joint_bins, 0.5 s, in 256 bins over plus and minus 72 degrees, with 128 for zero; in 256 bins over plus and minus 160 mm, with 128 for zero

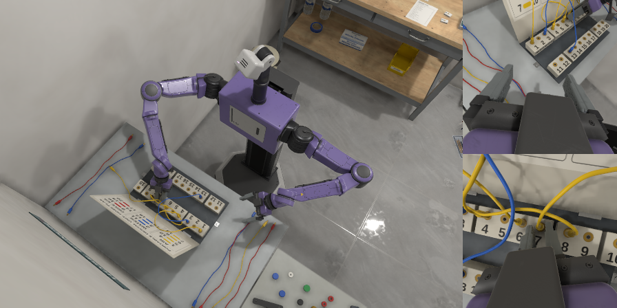R joints 106 43 54 100 -96 -43 56, 607 -164 912, 50 21 -84, 40 -92 0, 21. L joints 103 97 77 138 -72 -45 1, 444 215 1056, 53 -59 -61, -75 -66 -1, 94. Torso joints 773. Base. Camera 829 405 2477, -36 -25 -90, -59 81 1

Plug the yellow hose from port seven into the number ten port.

156 141 128 143 163 93 110 58 128 128 128 128 128 128 128 255 128 128 128 128
